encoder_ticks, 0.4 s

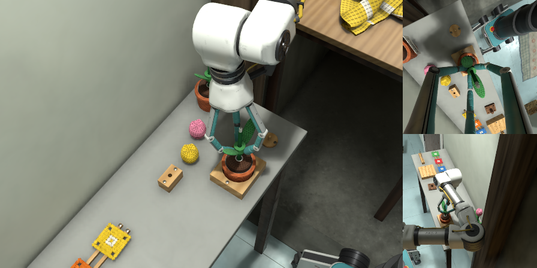R joints 103 36 -94 128 103 -85 -27, 433 -34 116, -15 3 -99, -45 89 10, 17, tips 0 -12 199, 14 10 199, -13 9 199. Torso joints 284. Camera 245 423 911, 28 -47 -84, -88 -48 -3
3215,2461,983,3499,3224,1081,1738,17,0,-12,199,14,10,199,-13,9,199,284

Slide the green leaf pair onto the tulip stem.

3203,2461,974,3501,3206,1089,1740,2,1,-2,196,-5,-1,191,5,2,193,284
